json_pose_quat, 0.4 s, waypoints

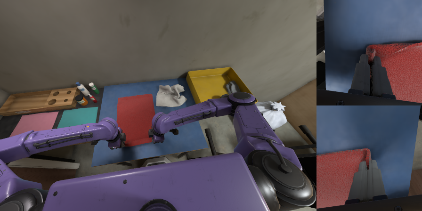R 282 -9 38, -7 21 -97, -100 -2 7, 3. L 282 179 38, -9 -3 -100, 100 0 -9, 8. Base. Head -8 58. Camera 119 -10 672, 53 -7 -85, -14 -99 0
{"right": {"position": [0.282, -0.009, 0.038], "rotation": [0.052, -0.707, 0.698, 0.100], "gripper": 0.003}, "left": {"position": [0.282, 0.179, 0.038], "rotation": [0.022, -0.706, -0.706, 0.042], "gripper": 0.008}, "base": [0.000, 0.000, 0.000], "head": [-0.141, 1.011]}

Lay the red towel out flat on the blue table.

{"right": {"position": [0.272, -0.010, 0.049], "rotation": [0.051, -0.707, 0.698, 0.101], "gripper": 0.028}, "left": {"position": [0.272, 0.178, 0.048], "rotation": [0.065, -0.703, -0.707, 0.020], "gripper": 0.036}}
